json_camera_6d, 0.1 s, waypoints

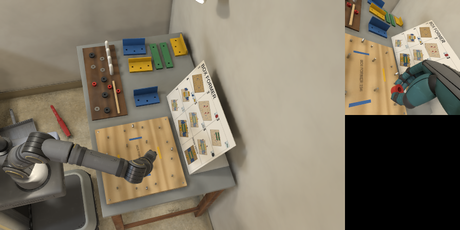R -95 190 1250, -9 47 88, 52 -73 45, 13, tips 13 27 104, 20 52 105, 6 52 105. Base. Camera 1375, 9 -47 -88
{"arm": {"position": [-0.095, 0.190, 1.250], "rotation": [-0.849, -0.497, 0.179, 0.520, -0.727, 0.449], "gripper": 0.013, "thumb": [0.013, 0.027, 0.104], "index": [0.020, 0.052, 0.105], "middle": [0.006, 0.052, 0.105]}, "base": [0.000, 0.000, 0.000]}

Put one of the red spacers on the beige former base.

{"arm": {"position": [-0.083, 0.207, 1.344], "rotation": [-0.860, -0.482, 0.166, 0.501, -0.741, 0.447], "gripper": 0.000, "thumb": [0.014, 0.038, 0.101], "index": [0.019, 0.047, 0.104], "middle": [0.005, 0.047, 0.103]}, "base": [0.000, -0.001, -0.001]}
